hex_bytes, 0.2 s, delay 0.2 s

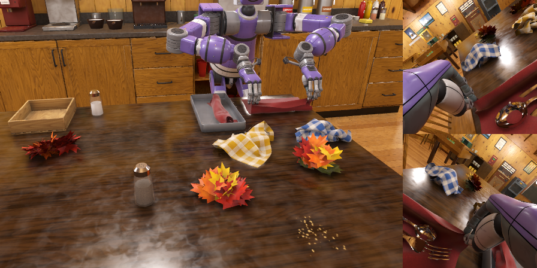R 220 445 1220, 7 97 -25, 22 -26 -94, 0, tips 15 44 122, 20 58 125, 5 56 124, -12 53 122. L 457 444 1261, 4 96 -26, -12 26 96, 0, tips 11 -48 121, 20 -53 125, 4 -55 125, -13 -51 122. Base. Camera 1258, 0 44 90, 100 0 0

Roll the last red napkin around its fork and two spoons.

8017FB7F8800800800FFF800800800800800800800800800800800800800800800800800800FFF800800800800800800800800800800800800800800800
